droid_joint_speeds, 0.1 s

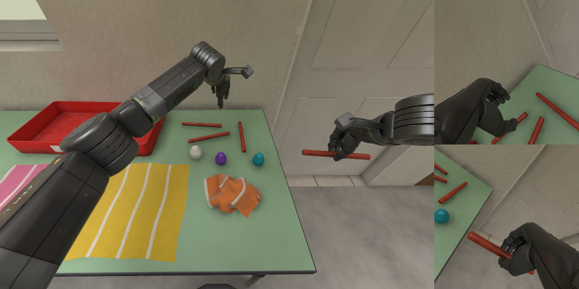R joints -13 147 -2 122 71 -21 86, 476 -335 143, 0 0 -100, 99 -15 0, 13, tips 14 31 125, 22 58 125, 4 60 125, -12 61 121, -28 57 109. L joints 92 2 -65 49 48 -67 31, 718 -23 162, 10 -3 -99, -96 25 -11, 41, tips 15 -19 124, 21 -75 125, 4 -75 125, -12 -76 122, -28 -78 110. Torso joints 207. Base. Head 0 38. Camera 143 -1 515, 70 0 -71, 0 -100 0

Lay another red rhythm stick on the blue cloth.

[0.00, 0.00, 0.00, 0.00, 0.00, 0.00, 0.00, 1.00, 0.000, 0.000, 0.000, 0.000, 0.000, 0.000, 0.000, 0.000, 0.000, 0.000, 0.000, 0.000, 0.000, 0.000, 0.000, -0.04, 0.05, 0.01, -0.16, -0.06, 0.09, 0.00, 0.57, 0.000, 0.000, 0.000, 0.000, 0.000, 0.000, 0.000, 0.000, 0.000, 0.000, 0.000, 0.000, 0.000, 0.000, 0.000, 0.000, 0.000, 0.000, 0.00, 0.00, 0.00]
